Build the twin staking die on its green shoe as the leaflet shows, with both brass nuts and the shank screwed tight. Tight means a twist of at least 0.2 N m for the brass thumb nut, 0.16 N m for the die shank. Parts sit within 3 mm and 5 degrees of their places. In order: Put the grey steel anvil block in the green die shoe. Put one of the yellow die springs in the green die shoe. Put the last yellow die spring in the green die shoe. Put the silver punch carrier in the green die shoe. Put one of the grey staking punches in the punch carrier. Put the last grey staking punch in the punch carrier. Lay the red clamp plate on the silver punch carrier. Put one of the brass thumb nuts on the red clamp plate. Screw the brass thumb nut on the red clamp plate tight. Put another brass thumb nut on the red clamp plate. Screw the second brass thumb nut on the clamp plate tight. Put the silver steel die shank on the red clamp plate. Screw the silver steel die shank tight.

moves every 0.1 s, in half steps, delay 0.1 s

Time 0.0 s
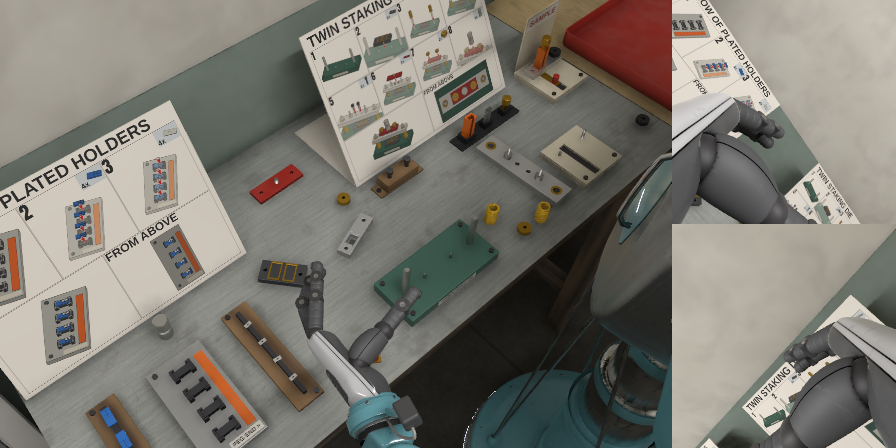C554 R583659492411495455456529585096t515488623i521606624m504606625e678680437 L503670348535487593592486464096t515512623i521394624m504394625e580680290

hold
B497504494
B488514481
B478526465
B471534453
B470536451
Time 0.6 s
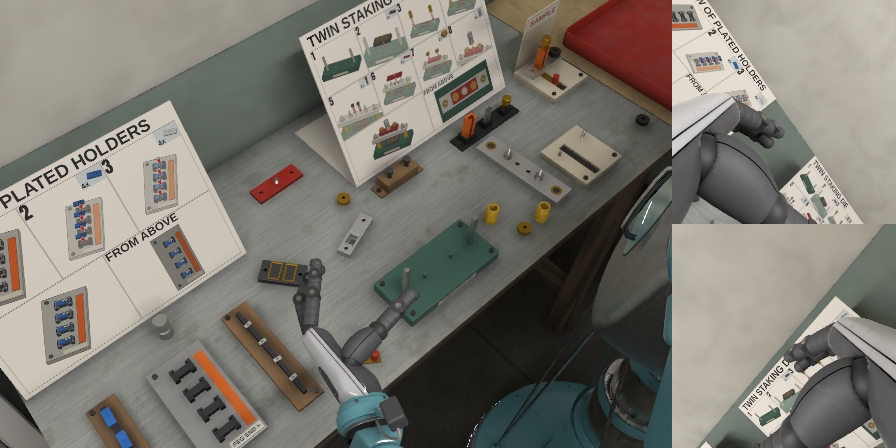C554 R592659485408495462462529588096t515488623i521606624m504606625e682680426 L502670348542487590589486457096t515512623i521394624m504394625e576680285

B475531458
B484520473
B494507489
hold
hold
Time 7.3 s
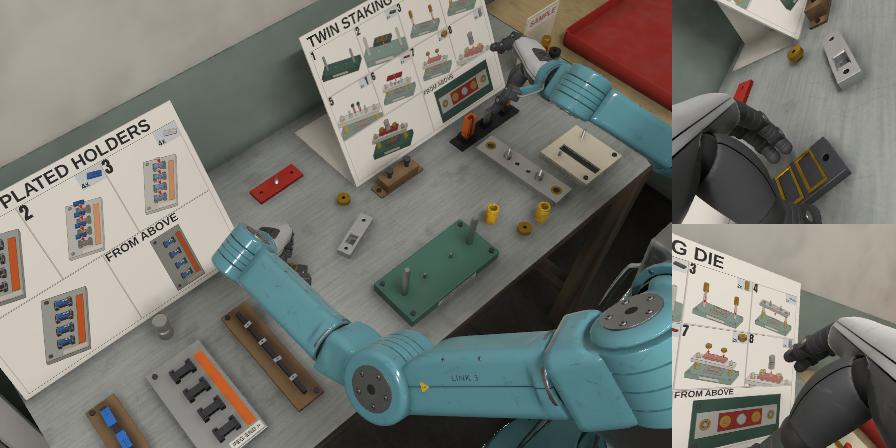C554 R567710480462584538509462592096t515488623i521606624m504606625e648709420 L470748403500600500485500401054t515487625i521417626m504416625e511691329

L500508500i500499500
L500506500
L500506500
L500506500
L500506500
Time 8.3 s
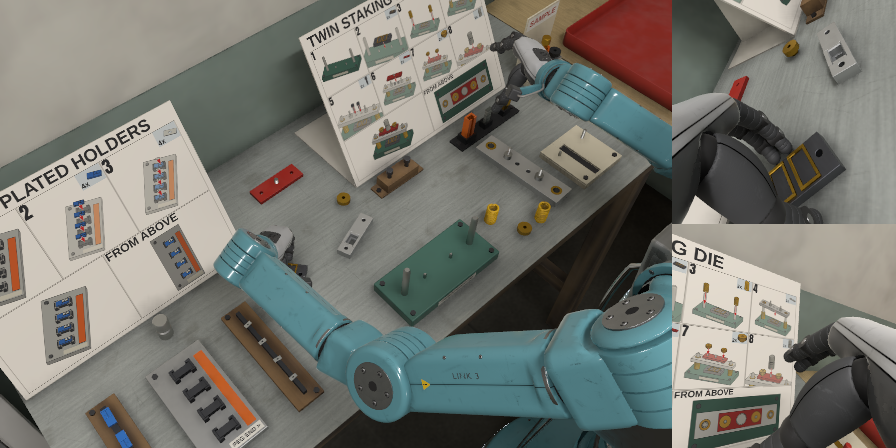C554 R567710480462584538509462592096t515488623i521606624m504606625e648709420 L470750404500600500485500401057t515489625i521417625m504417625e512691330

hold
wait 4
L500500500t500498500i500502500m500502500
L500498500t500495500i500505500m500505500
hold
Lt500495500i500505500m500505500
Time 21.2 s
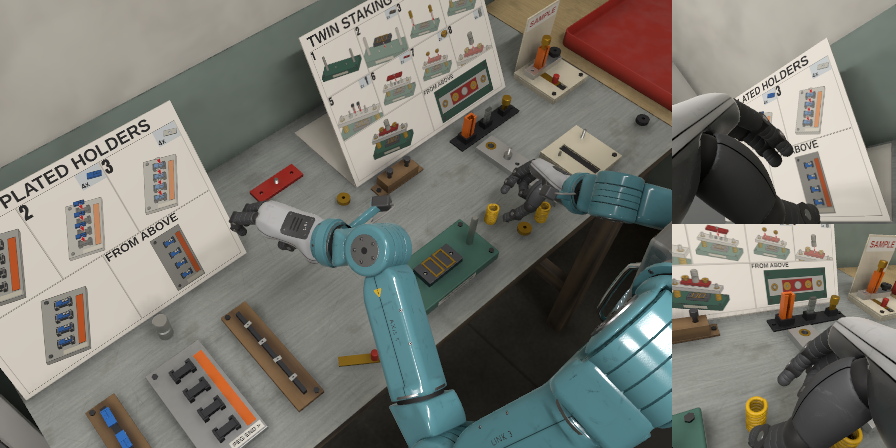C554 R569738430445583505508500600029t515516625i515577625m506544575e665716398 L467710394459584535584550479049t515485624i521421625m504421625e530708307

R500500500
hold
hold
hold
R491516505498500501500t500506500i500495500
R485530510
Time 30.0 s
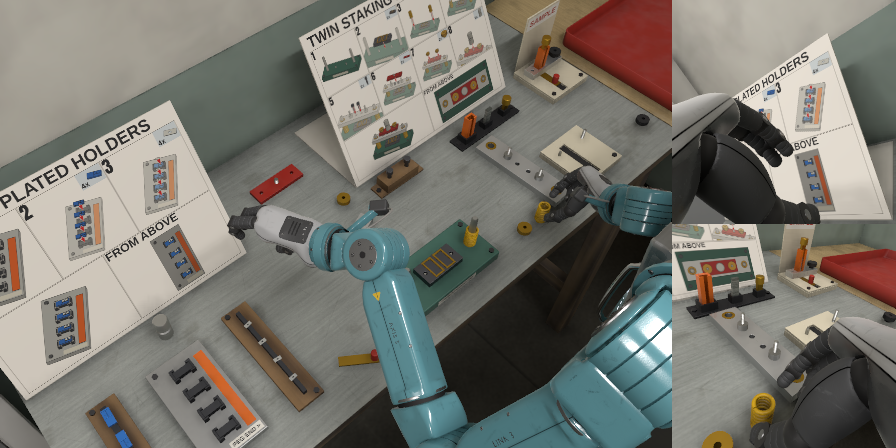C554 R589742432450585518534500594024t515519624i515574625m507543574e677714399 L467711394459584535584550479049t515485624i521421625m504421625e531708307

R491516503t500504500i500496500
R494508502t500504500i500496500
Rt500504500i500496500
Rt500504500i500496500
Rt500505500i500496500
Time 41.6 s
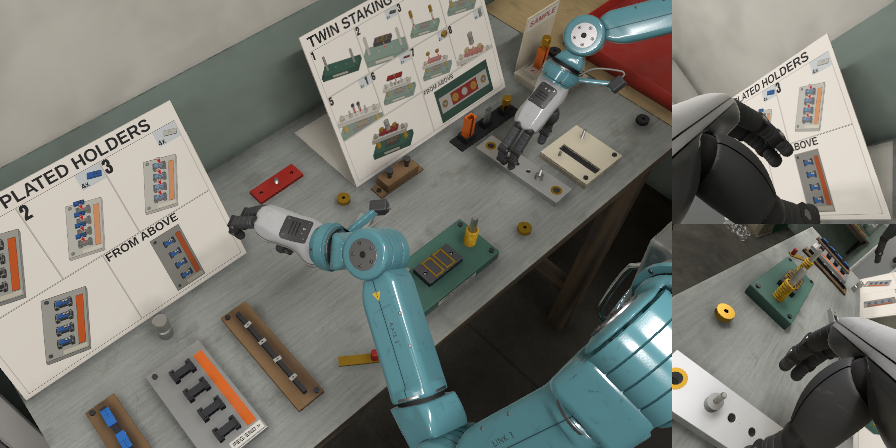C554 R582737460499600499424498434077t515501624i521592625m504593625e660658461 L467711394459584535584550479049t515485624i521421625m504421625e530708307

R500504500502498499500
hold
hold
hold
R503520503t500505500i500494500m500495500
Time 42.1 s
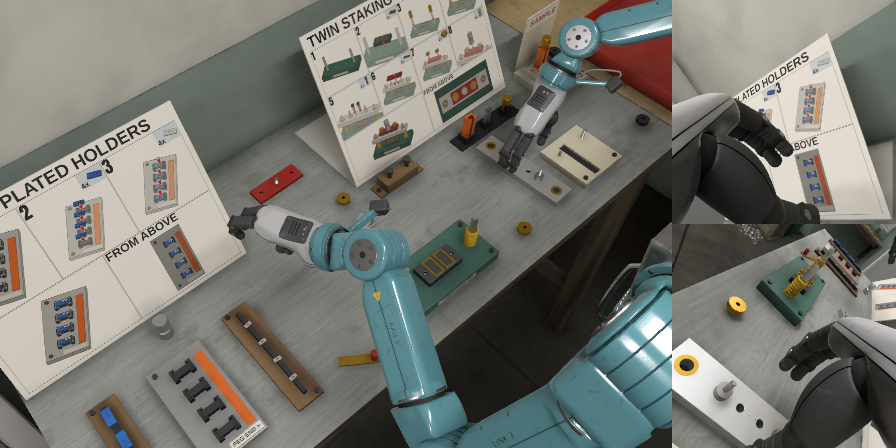C554 R582739460500600500427500432077t515501624i521592625m504593625e659659461 L467711394459584535584550479049t515485624i521421625m504421625e530708307

R504540505
R503544503i500494500m500495500e485520495
R500536500502502499500t500504500i500494500m500495500
R500528500t500504500i500494500m500495500
R500522500t500504500i500494500m500495500
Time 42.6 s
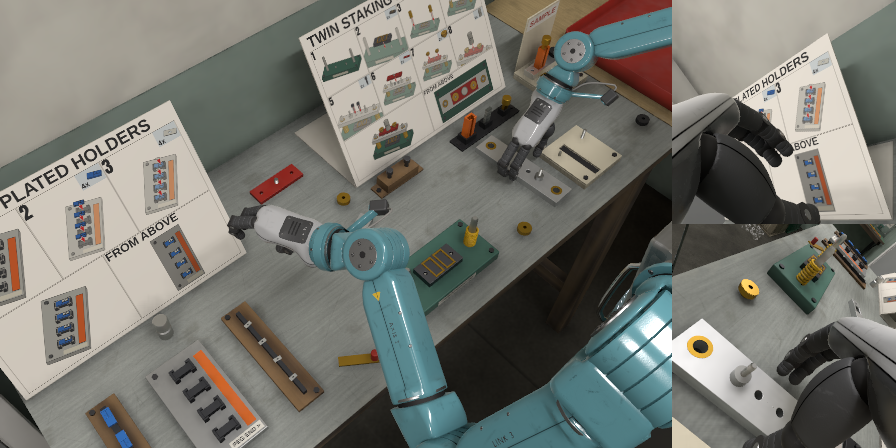C554 R583748461500600500426500433063t515506624i521584625m504586625e656663460 L467711394459584535584550479049t515485624i521421625m504421625e530708307

R500512500t500504500i500495500m500495500
Rt500504500i500495500m500495500
Rt500504500i500495500m500495500
Rt500504500i500495500m500495500
Rt500504500i500501500m500495500
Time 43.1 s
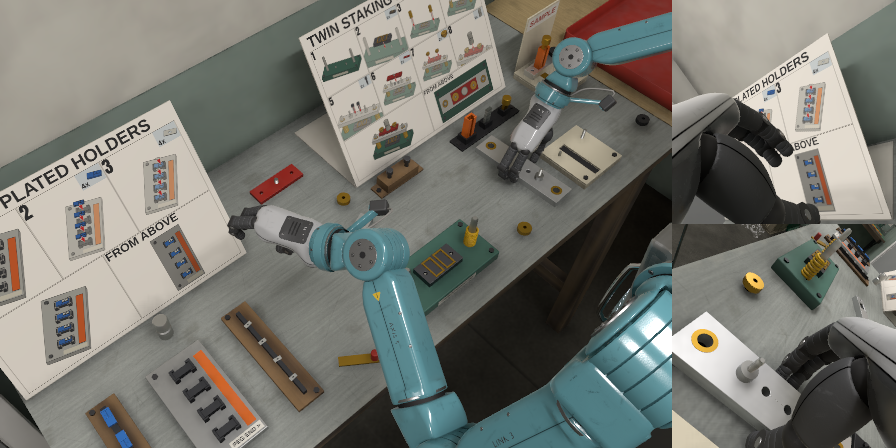C554 R583750461500600500426500433051t515512624i521577625m504579625e655665460 L467711394459584535584550479049t515485624i521421625m504421625e530708307

Rt500504500i500501500m500495500
Rt500504500m499500500
Rt500505500m500501500
Rt500507499i500495499m500497499
Rt501521496i500485498m500491498
Rt503534489i499476494m500485496
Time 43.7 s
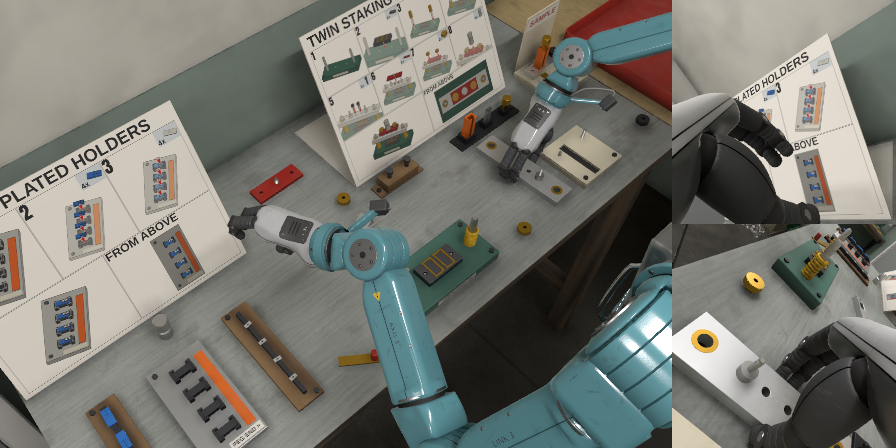C554 R583750461500600500426500433043t515518624i521576625m504577625e656665460 L467711394459584535584550479049t515485624i521421625m504421625e530708307

Rt503538487i499475493m500484495
Rt504539487i499474493m500483496
R498490501
R498472501m501483495
R493452494500506500500t503539486m501484495
R485438482500512500500
R474430469500524500500e513450512
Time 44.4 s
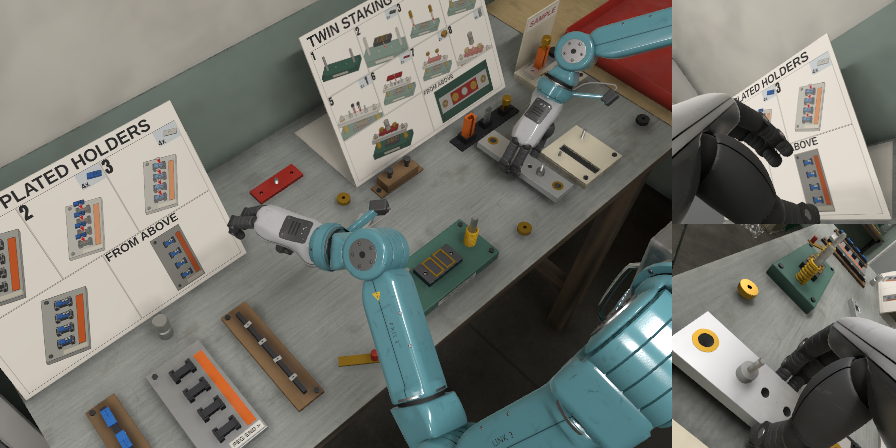C554 R583745461500600500425501434041t516518625i521574625m504575625e657662461 L467711394459584535584550479049t515485624i521421625m504421625e530708307

R462430454498534501500e502440512
R458438450498540501500e489436510
R460452449500540500500e473428508
R462462454500538500500e456420503
R465468457498536501500e450426497
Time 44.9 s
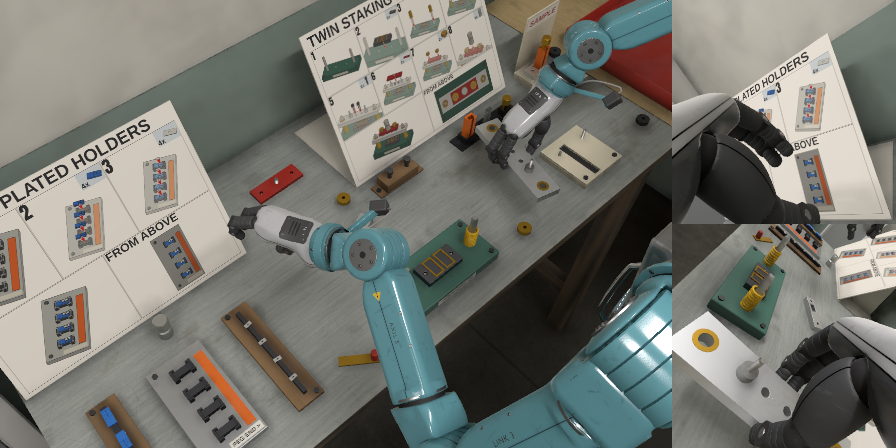C554 R574730450501600501409501458041t516518625i521575625m504575626e656646463 L467711394459584535584550479049t515485624i521421625m504421625e531708307

R469472458497532499500e462458495
R471476457497530499500e482502498
R468478461498530501500
R459474453500538500500
R447468438500548500500
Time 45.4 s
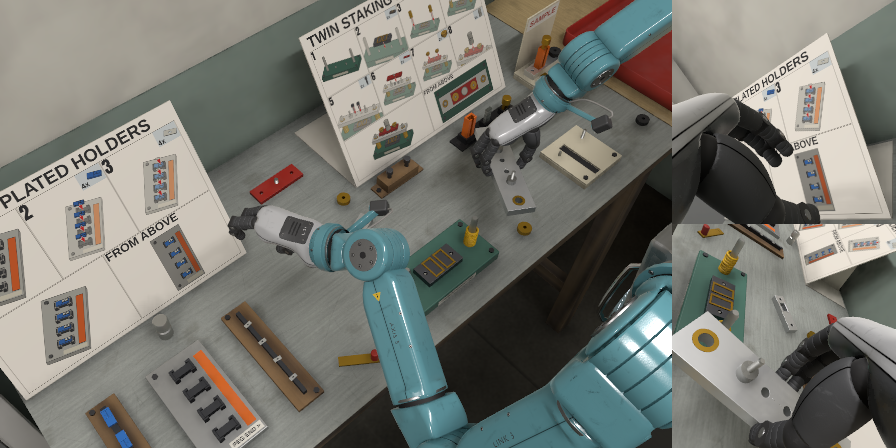C554 R565723439501600500401501486041t516518624i521575625m504575626e648640463 L467711394459584535584550479049t515485624i521421625m504421625e531708307

R439470429501554502500
R438474425501556502500
R438480425501556502500e394528460
R438488425500556500500e386524446
R441500428500554500500e388528435
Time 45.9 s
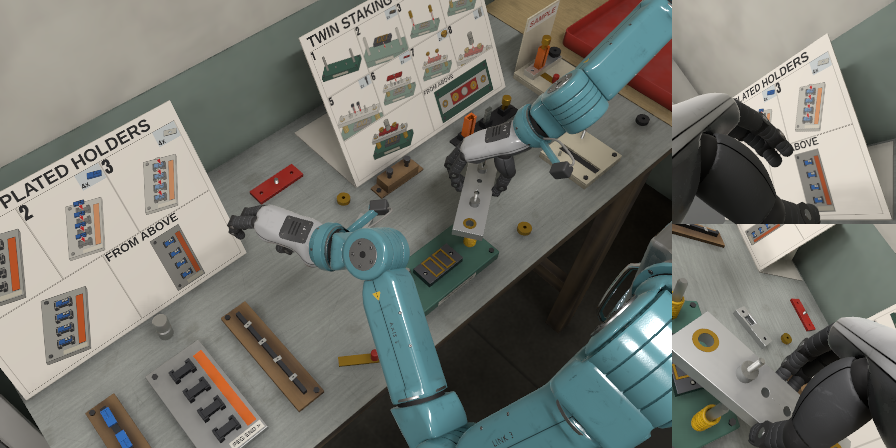C554 R550717421501600500405501532041t516518624i521575625m504575626e629649457 L467711394459584535584550479049t515485624i521421625m504421625e530708307

R447510432500554500500e398532427
R459522447500548500500e420536429
R469528462501540502500t501539486e445544439
R483532478501528502500e471546457
R494528489500518500500e488540473
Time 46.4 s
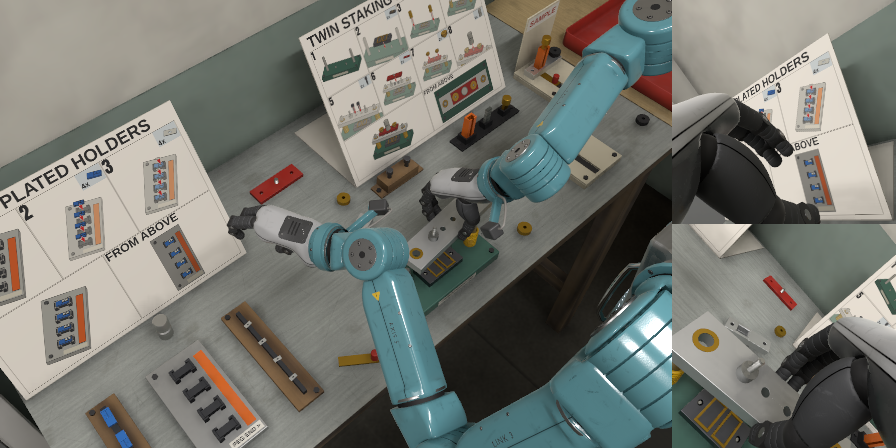C554 R538721405501600499429501570041t516518624i521575625m504575626e606658440 L467711394459584535584550479049t515485624i521421625m504421625e530708307

R499514496
R501504497500502500500
hold
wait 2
R500500500
R498502501500502500500e503512497
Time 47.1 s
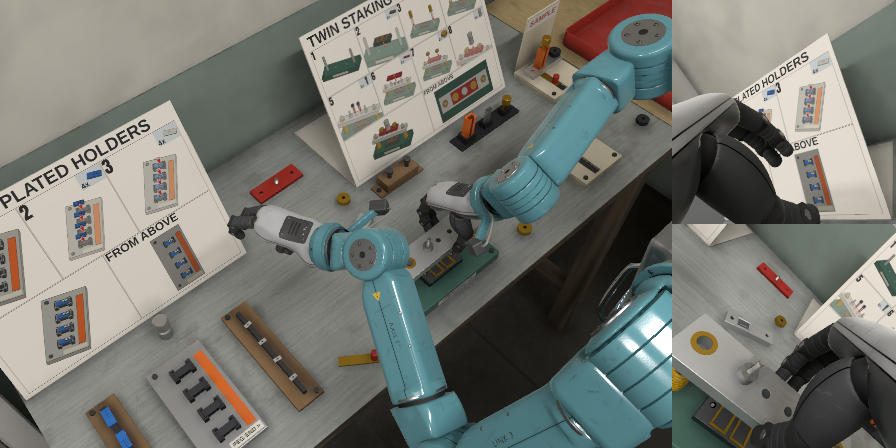C554 R537725404501600499435501576041t514518624i521574625m504575626e604664436 L467711394459584535584550479049t515485624i521421625m504421625e530708307

R499504503e505520496
R500506500e507520495
R500508500e507520495
R500506500e505518496
R500506500t504540486e506518498
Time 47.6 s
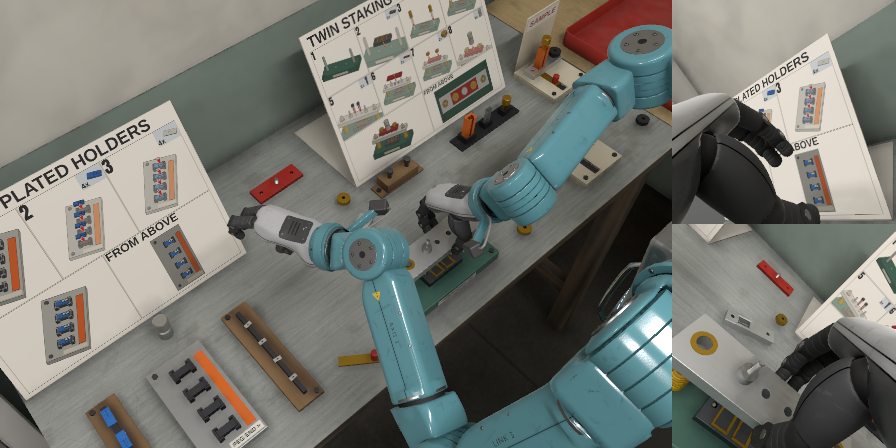C554 R537727404501600499436501577041t514518624i521574625m504575626e606668435 L467711394459584535584550479049t515485624i521421625m504421625e531708307

R500504500e505516496
R500506500e507518495
R500506500e507518495
R500510500e507520495
R500510500e507518495
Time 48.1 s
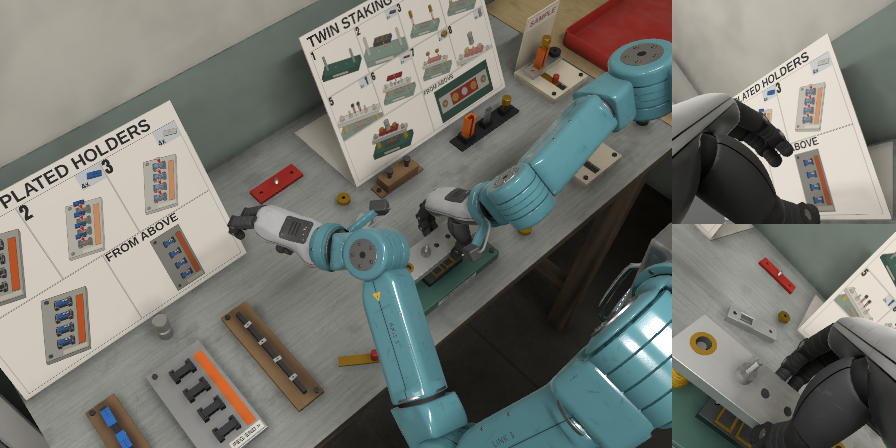C554 R537729404501600499436501577041t515518624i521574625m504575626e607673434 L467711394459584535584550479049t515485624i521421625m504421625e531708307

R500510500e507516495
R500508500e505510496
R500510500e503506497
R500510500e501504497
R500510500
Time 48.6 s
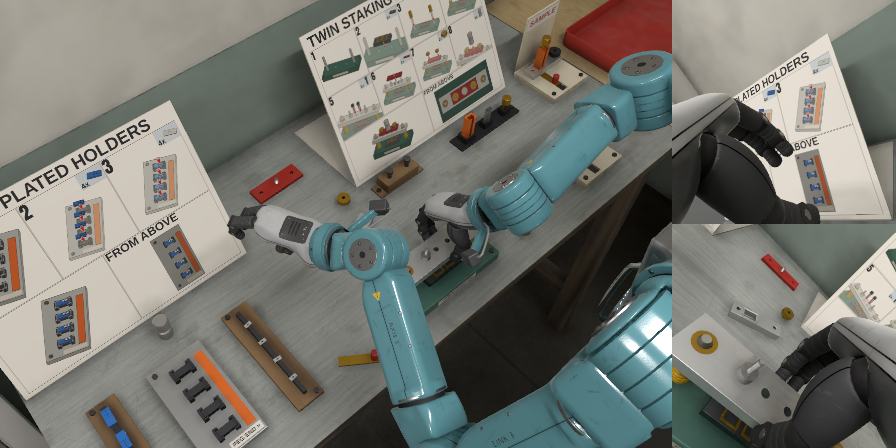C554 R537732404501600499436501577041t515518624i521574625m504575626e609677433 L467711394459584535584550479049t515485624i521421625m504421625e531708307

R500510500
R500508500e506516493
R500506500e508520493
R501504502e507516495
hold
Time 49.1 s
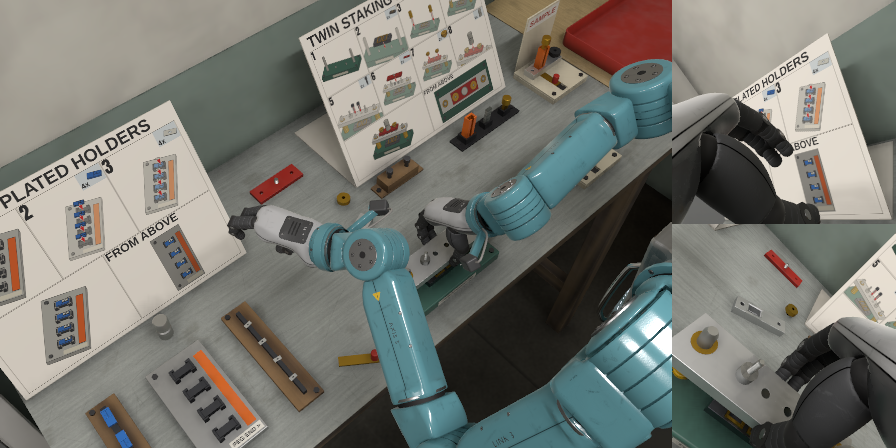C554 R537734404501600499436501577041t515518624i521574625m504575625e610680431 L467711394459584535584550479049t515485624i521421625m504421625e531708307

hold
R500504500t502525494i500485497m501490497
R500506500t500504500i500497500m500498500
Rt500499500i500501500m500501500
Rt500499500i500502500m500502500
Rt500499500i500502500m500502500
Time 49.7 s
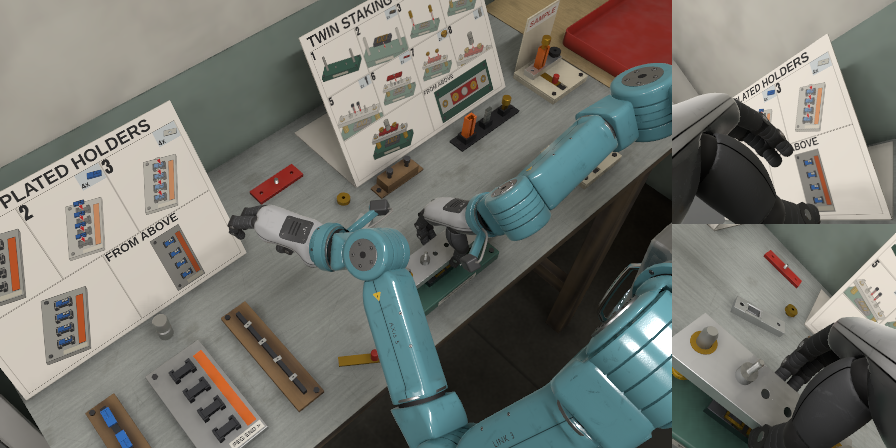C554 R537735404500600499436501577045t515515625i521575625m504576626e610681431 L467711394459584535584550479049t515485624i521421625m504421625e530708307

R500502500t500499500i500502500m500503500
Rt500493499i500507500m500507500
R500494500t500492499i500509500m500507500
R500478500t500495500i500506500m500504500
R500466500t501500500i500501500
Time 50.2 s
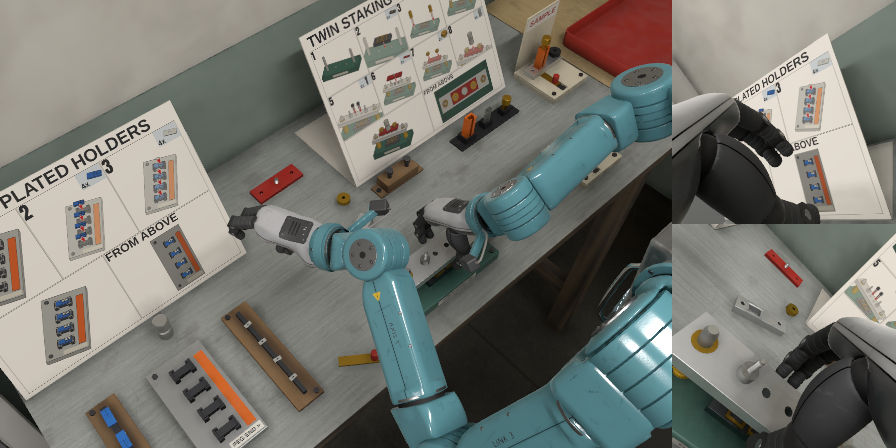C554 R537734404501600499436501577059t515509624i521584625m504583626e610681431 L467711394459584535584550479049t515485624i521421625m504421625e530708307

R500464500
R500474500t500502500
R500486500
hold
hold
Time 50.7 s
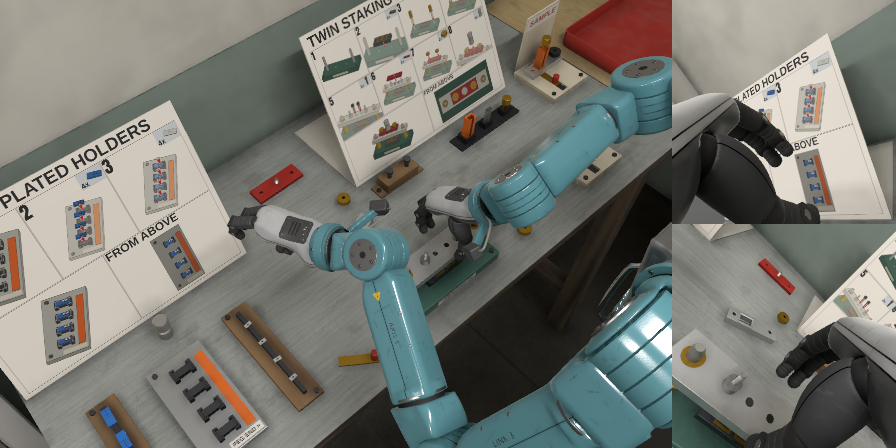C554 R537728404501600499436501577058t515510624i521583625m504583626e609678432 L467711394459584535584550479049t515485624i521421625m504421625e530708307

hold
Ri500501500
Rt500495501i499506501m500491498
Rt500488501i497514501m501473483
Rt500482499i495516499m501465464
Rt501483498i496515497m502471454
Rt500488498
hold
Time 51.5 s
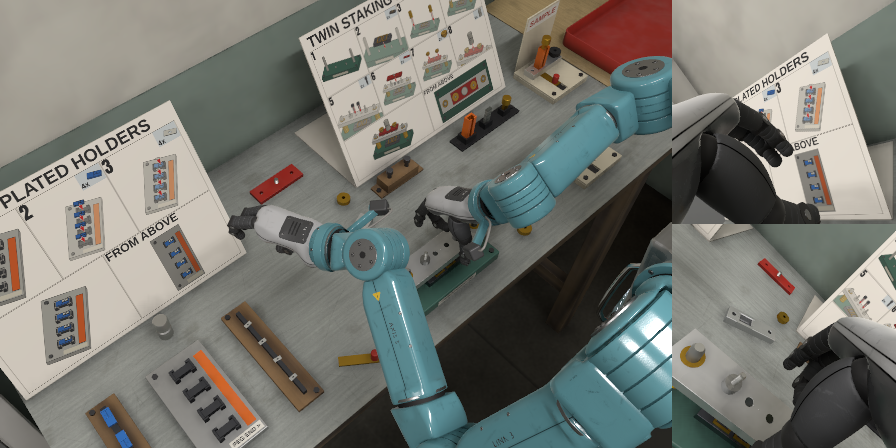C554 R537728404501600499436501577065t515494624i517600625m505548592e609678432 L467711394459584535584550479049t515485624i521421625m504421625e530708307

Rm500499494
hold
R500498500t500502501i499495502
R500484504500506504500t500507502i499487502
R502464512502510510500t500512501i499483501
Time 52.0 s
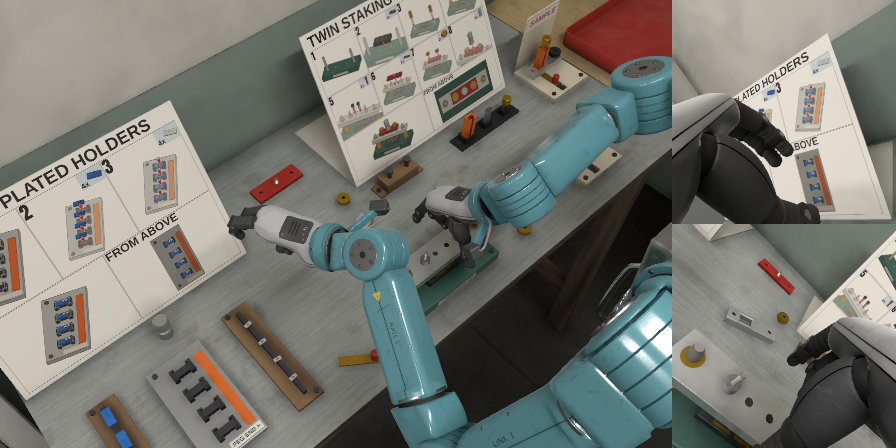C554 R537727404500600499436501577070t515488623i515603625m506543574e609678432 L467711394459584535584550479049t515485624i521421625m504421625e530708307

R506450538507520525500t500512501i500488500e519488527
R509448571512530543500t500511500i500491499e539492541
R511464598514536555500i500490500e560506546
R511486615513536559500t500504498i500488500e571520542
R509508622505536554500t500508499i500489500e575524534
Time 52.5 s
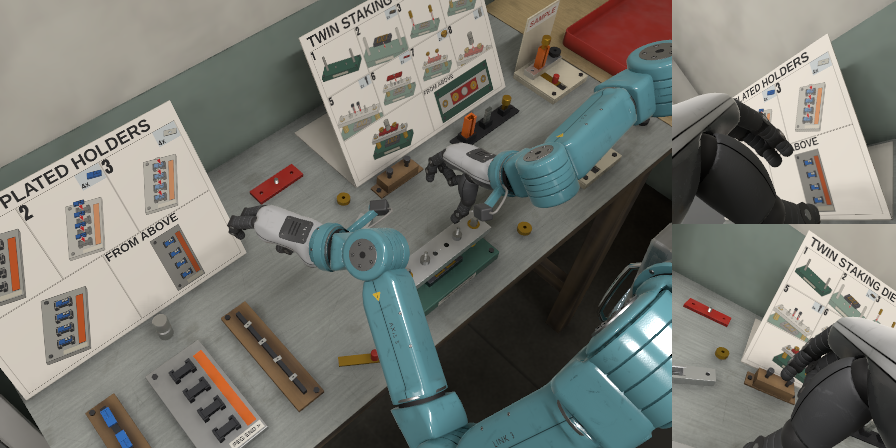C554 R537716421468594511460477589043t515504625i515582625m506543574e617677440 L467711394459584535584550479049t515485624i521421625m504421625e531708307

R506524626493534545500t500511500i500495500e569522526
R499540624480532533500t500512500i500497500e555516516
R493552618469528520500t500502500e536512510
R489560598464526513500t501510499i502486498m500500499e516512498
R486564571466524511500t500501500i500499500m500500501e500516489
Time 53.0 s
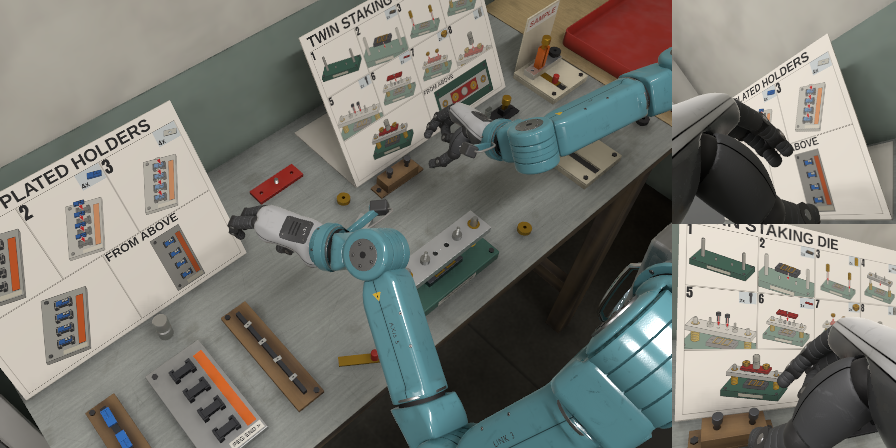C554 R536725453444582511495483598028t515515624i515574625m506543574e632682446 L467711394459584535584550479049t515485624i521421625m504421625e531708307

R486560543474520510500t500504500m500500501e491518482
R488548519485514510500t500501501e489518483
R491528505492508507500t500502500
hold
R499502498500500500500
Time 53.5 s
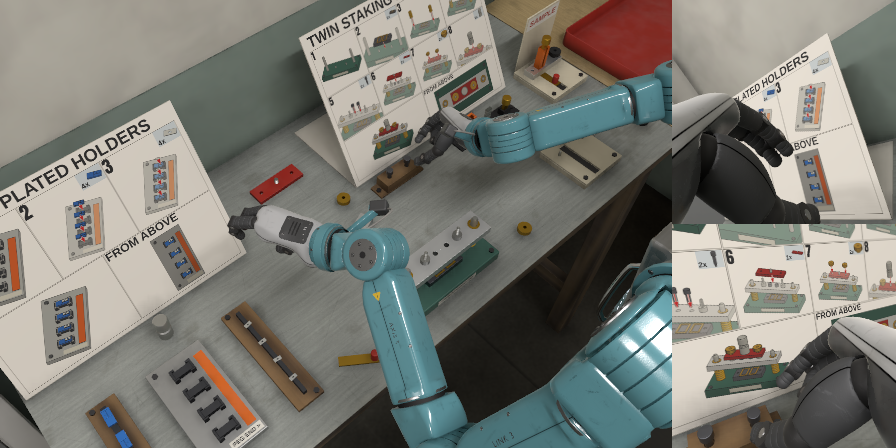C554 R533736461439579505509501600023t515520624i515573625m506543575e631686443 L467711394459584535584550479049t515485624i521421625m504421625e531708307

hold
hold
R491510499t500501500i500499500
R481520501t500505500i500495500
R478524499500498500500
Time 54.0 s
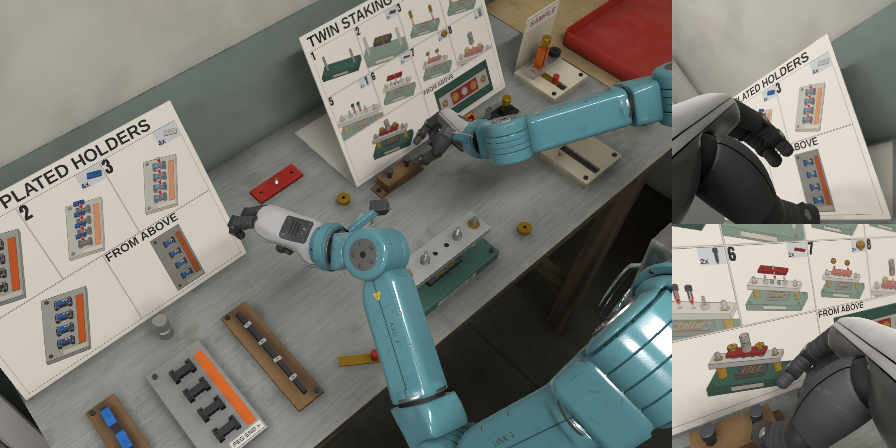C554 R532737461439579505509500600022t515521624i515573625m506543575e630686442 L467711394459584535584550479049t515485624i521421625m504421625e530708307

R483520500i500495500
R489516500t500504500i500495500
R492512501i500495500
Rt500504500i500495500
Rt500504500i500495500
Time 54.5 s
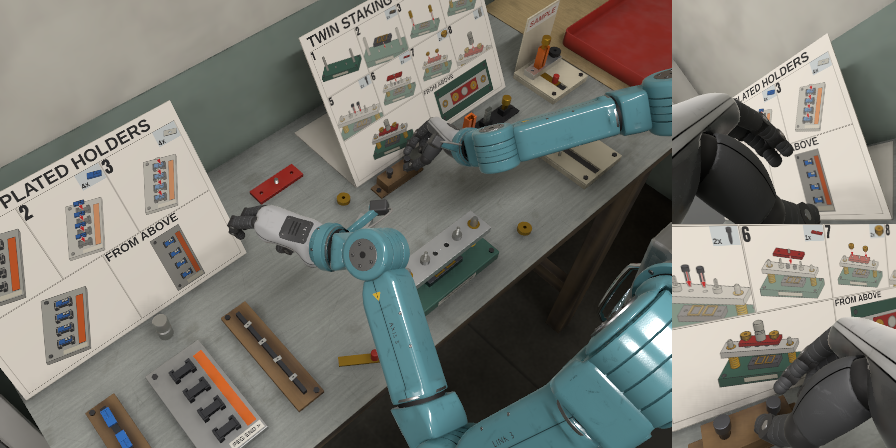C554 R528742461439579505508500600012t515527624i516565626m506543575e626687439 L467711394459584535584550479049t515485624i521421625m504421625e530708307

Rt500504500i500495500
Rt499504500i500495500
Rt499504500i500494500
Rt500504500i501494500
Rt500504500i501494500
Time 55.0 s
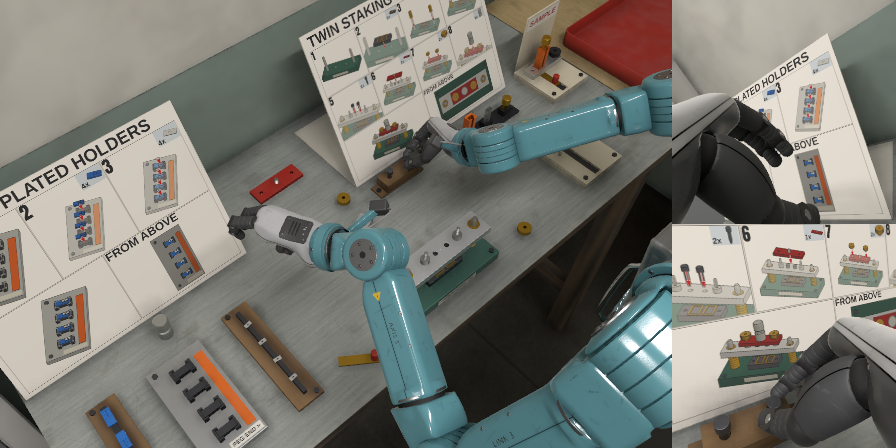C554 R528742461439579505508500600003t515532624i516558626m506543575e626687439 L467711394459584535584550479049t515485624i521421625m504421625e530708307

Rt501503499i501496498m500500499
Rt501507498i501493497m500500497
Rt501511496i501490495
Rm500500497
R499488498t501511497i502490497m500500497
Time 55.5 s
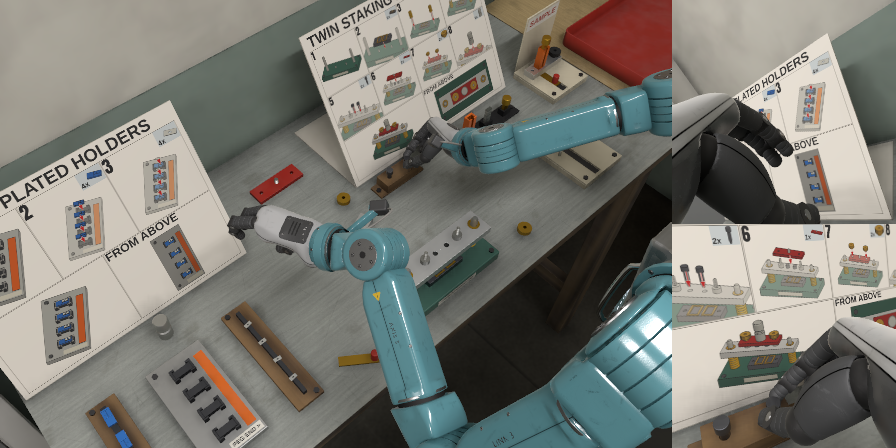C554 R528742461439579505508500600001t515533624i516556625m506543572e626687439 L467711394459584535584550479049t515485624i521421625m504421625e530708307

R499466498m500500497
R500444487m500500497
R504428464499498498500e505478519
R507428431499494498500m500500497e504482516
R511440402502490499500e502494506
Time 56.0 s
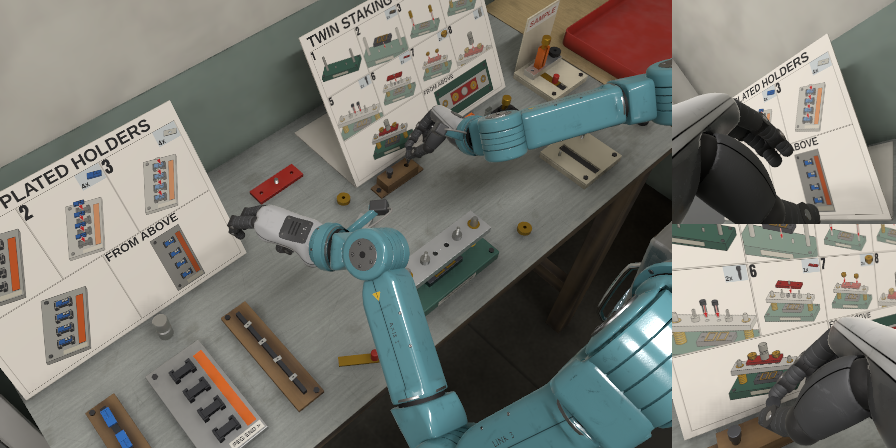C554 R529729456439579504507500600001t515534624i517557626m506544568e627685441 L467711394459584535584550479049t515485624i521421625m504421625e531708307

R514458384500486500500m500500497e495508493
R515470375499484498500e490512485
R515482373499484498500m500500497e482516475
R514488371500484500500e476518469
R513496380500484500500e477520466
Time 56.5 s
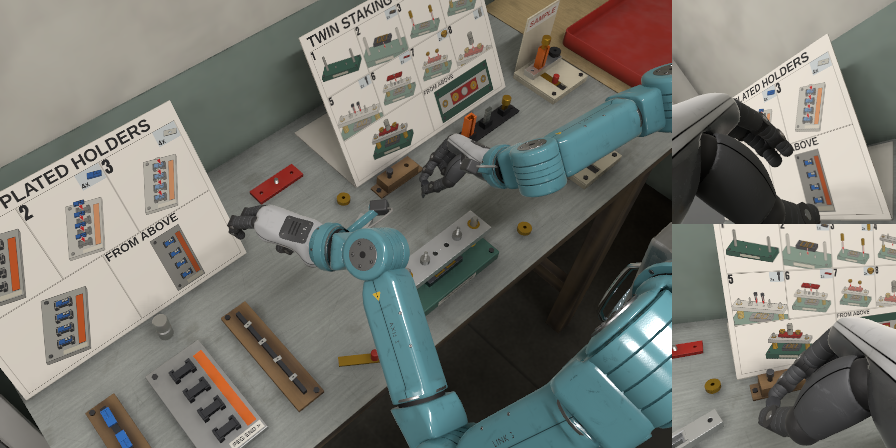C554 R532720425440580497494500600001t515534624i517557626m506544564e625686439 L467711394459584535584550479049t515485624i521421625m504421625e531708307

R512502395500484500500m500501499e479518467
R509510420498486501500e486516473
R506518447498490501500e493514481
R503518473
R500508489
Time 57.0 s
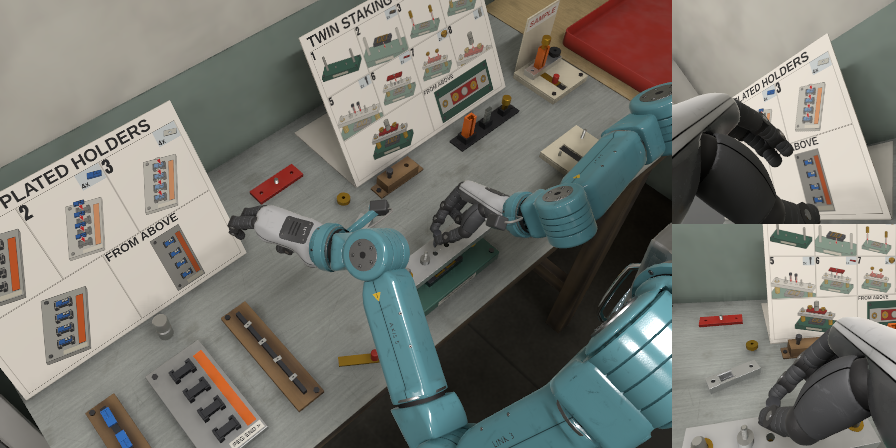C554 R535722403440579490483500599002t515534624i517557626m506545563e621690432 L467711394459584535584550479049t515485624i521421625m504421625e530708307

R501502497500498500500
hold
hold
hold
R500502500
R500504500
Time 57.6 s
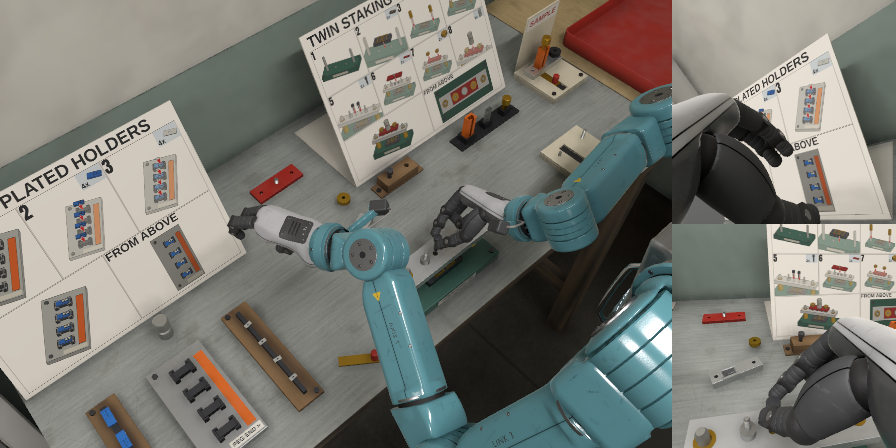C554 R535723402440579489482500598002t515534624i517557626m506545563e621691432 L467711394459584535584550479049t515485624i521421625m504421625e530708307

R500506500
R500506500
R500506500
R500506500
R500506500
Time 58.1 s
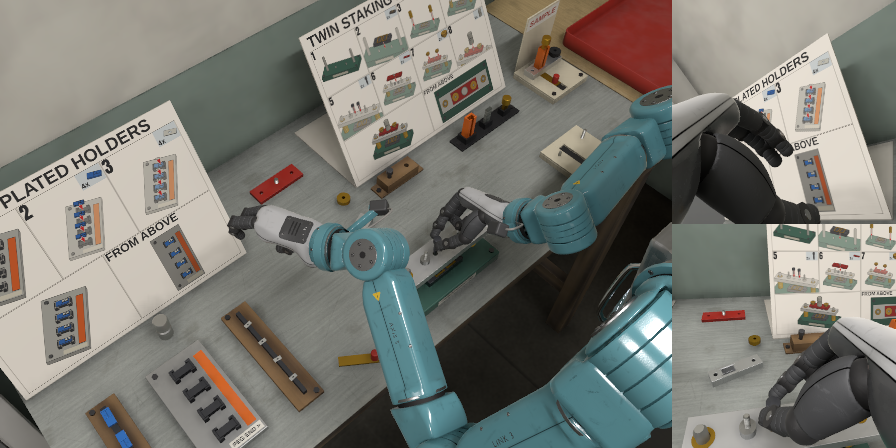C554 R535724402440579489482500598002t515534624i517557626m506545563e622691431 L467711394459584535584550479049t515485624i521421625m504421625e530708307

R500506500
R500508500
R500510500t502511497
R500512500
R500512500
